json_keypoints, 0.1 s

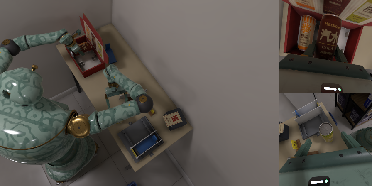R 286 -360 170, -60 -41 -69, -56 83 0, 100. L 612 16 123, 30 -26 -92, -65 -76 1, 57. Base. Camera -111 -439 1250, 43 -2 -90, 25 -96 14
{"right": {"points": [358.2, -310.9, 252.7, 320.2, -409.3, 169.8, 252.8, -310.1, 169.7]}, "left": {"points": [576.0, 47.2, 233.6, 586.7, -13.5, 123.6, 636.7, 45.5, 123.1]}, "base": [0.0, 0.0, 0.000]}

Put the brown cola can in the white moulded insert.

{"right": {"points": [354.9, -312.6, 249.3, 317.0, -410.9, 166.3, 249.6, -311.7, 166.3]}, "left": {"points": [578.3, 45.9, 233.8, 591.3, -10.5, 123.4, 635.0, 40.6, 122.9]}}
